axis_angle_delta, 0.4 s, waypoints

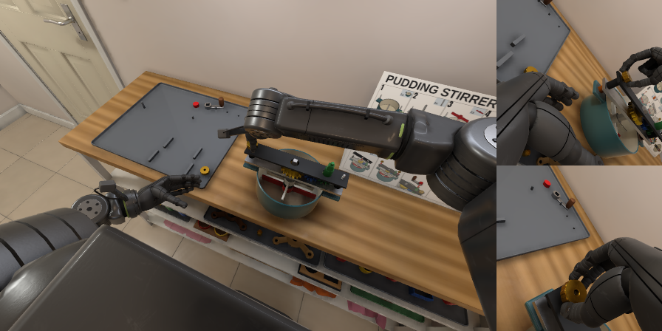R 470 179 160, -2 0 -100, 87 49 -2, 23, tips 12 21 105, 20 57 105, 4 56 105, -8 34 48, -18 34 43. L 299 266 126, 29 -96 -3, -89 -28 36, 81, tips 13 10 103, 18 -89 104, 3 -90 105, -11 -90 102, -24 -88 86. Base. Camera 119 32 588, 54 24 -81, 41 -91 0

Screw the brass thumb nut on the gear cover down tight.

right position: 0.0 -0.1 0.1; rotation: 0.01 0.00 1.00 58.3; gripper: 2.6; thumb: 0.1 0.3 0.0; index: 0.0 -0.1 0.0; middle: 0.2 0.3 0.0; ring: -0.1 0.0 0.7; little: 0.1 -0.1 0.7
left position: 0.0 0.0 0.0; rotation: 0.97 -0.22 0.08 0.1
base: 0.0 0.0 0.0
